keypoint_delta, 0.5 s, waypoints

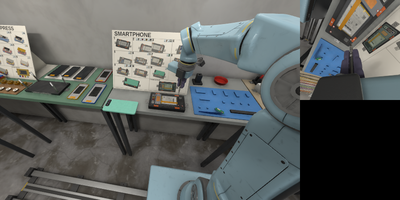R 146 324 410, 0 100 0, -70 0 72, 7. Base. Head 8 46. Camera 427, 0 72 70, 100 0 0

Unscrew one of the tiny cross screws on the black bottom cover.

R496502499479500499524500500 B500500500
